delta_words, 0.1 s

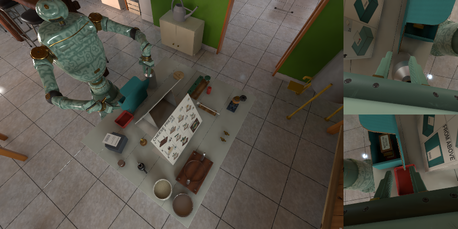R -434 939 617, 36 79 50, 82 -1 -57, 36. L -234 925 911, -13 97 -22, -83 2 56, 36. Base. Camera 1156, -3 87 50, 100 4 0

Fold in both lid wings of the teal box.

R right 2 down 2 away 1 L down 3 near 1 tipaway 0 B500500500
